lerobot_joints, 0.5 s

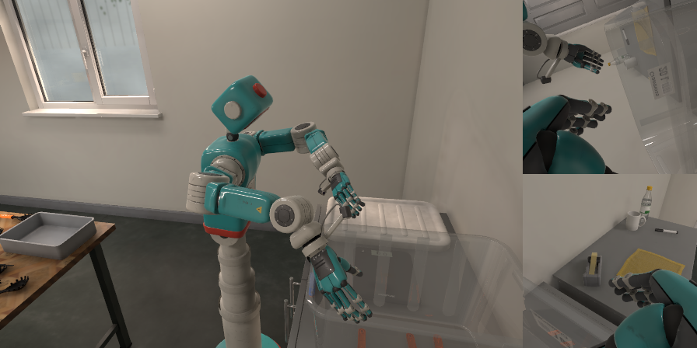R joints -20 114 18 64 91 -44 95, 410 -481 291, 71 17 -68, 13 -98 -12, 63, tips 10 -8 81, 14 69 82, 3 70 83, -8 70 80, -19 69 68. L joints 110 -9 -93 67 70 -25 -21, 406 -219 289, 78 -31 -55, 25 95 -18, 63, tips 10 7 81, 14 -69 82, 3 -70 83, -8 -70 80, -18 -67 68. Torso joints 362. Camera 378 -898 681, -25 88 -41, 97 25 -5
{"right_j1.pos": -20.2, "right_j2.pos": 114.5, "right_j3.pos": 18.2, "right_j4.pos": 64.5, "right_j5.pos": 91.5, "right_j6.pos": -43.7, "right_j7.pos": 94.8, "right_grip.pos": 100, "right_thumb_x.pos": 9.8, "right_thumb_y.pos": -7.6, "right_thumb_z.pos": 81.3, "right_index_x.pos": 13.9, "right_index_y.pos": 69.4, "right_index_z.pos": 82.1, "right_middle_x.pos": 2.6, "right_middle_y.pos": 69.9, "right_middle_z.pos": 82.7, "right_ring_x.pos": -8.3, "right_ring_y.pos": 70.1, "right_ring_z.pos": 80.3, "right_little_x.pos": -18.6, "right_little_y.pos": 68.6, "right_little_z.pos": 67.6, "left_j1.pos": 110.0, "left_j2.pos": -8.8, "left_j3.pos": -93.1, "left_j4.pos": 67.2, "left_j5.pos": 69.6, "left_j6.pos": -25.4, "left_j7.pos": -20.8, "left_grip.pos": 100, "left_thumb_x.pos": 9.6, "left_thumb_y.pos": 7.3, "left_thumb_z.pos": 81.0, "left_index_x.pos": 14.0, "left_index_y.pos": -68.5, "left_index_z.pos": 82.4, "left_middle_x.pos": 2.8, "left_middle_y.pos": -69.8, "left_middle_z.pos": 82.6, "left_ring_x.pos": -8.5, "left_ring_y.pos": -69.9, "left_ring_z.pos": 80.4, "left_little_x.pos": -18.2, "left_little_y.pos": -67.5, "left_little_z.pos": 68.3, "t1.pos": 362.4}

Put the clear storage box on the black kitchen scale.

{"right_j1.pos": -25.1, "right_j2.pos": 115.2, "right_j3.pos": 19.1, "right_j4.pos": 63.1, "right_j5.pos": 92.4, "right_j6.pos": -40.5, "right_j7.pos": 95.8, "right_grip.pos": 90, "right_thumb_x.pos": 9.9, "right_thumb_y.pos": 4.6, "right_thumb_z.pos": 84.4, "right_index_x.pos": 13.9, "right_index_y.pos": 62.4, "right_index_z.pos": 84.1, "right_middle_x.pos": 2.6, "right_middle_y.pos": 65.8, "right_middle_z.pos": 83.7, "right_ring_x.pos": -8.3, "right_ring_y.pos": 68.1, "right_ring_z.pos": 80.3, "right_little_x.pos": -18.6, "right_little_y.pos": 66.6, "right_little_z.pos": 68.6, "left_j1.pos": 107.6, "left_j2.pos": -9.4, "left_j3.pos": -94.0, "left_j4.pos": 65.1, "left_j5.pos": 69.3, "left_j6.pos": -23.6, "left_j7.pos": -22.5, "left_grip.pos": 98, "left_thumb_x.pos": 9.6, "left_thumb_y.pos": 5.3, "left_thumb_z.pos": 82.0, "left_index_x.pos": 14.0, "left_index_y.pos": -67.5, "left_index_z.pos": 82.4, "left_middle_x.pos": 2.8, "left_middle_y.pos": -67.8, "left_middle_z.pos": 82.6, "left_ring_x.pos": -8.5, "left_ring_y.pos": -67.9, "left_ring_z.pos": 80.4, "left_little_x.pos": -18.2, "left_little_y.pos": -66.4, "left_little_z.pos": 68.3, "t1.pos": 362.4}
